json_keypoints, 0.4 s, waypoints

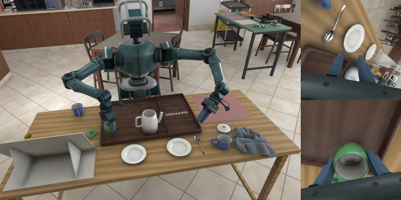R 494 -229 73, 1 1 -100, 91 42 1, 67. L 618 277 134, 30 -64 -71, 31 -64 71, 30. Base. Camera 1436 -107 863, -82 11 -56, 16 99 -4
{"right": {"points": [493.2, -229.5, 192.8, 454.5, -246.9, 72.4, 533.6, -210.7, 73.2]}, "left": {"points": [581.5, 353.8, 219.5, 625.4, 261.3, 152.1, 610.0, 293.3, 116.7]}, "base": [0.0, 0.0, 0.000]}

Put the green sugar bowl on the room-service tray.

{"right": {"points": [494.7, -226.3, 168.2, 458.8, -242.4, 47.8, 532.8, -208.7, 48.6]}, "left": {"points": [581.4, 353.9, 219.4, 625.3, 261.4, 152.1, 609.9, 293.4, 116.7]}, "base": [0.8, -0.2, 0.000]}
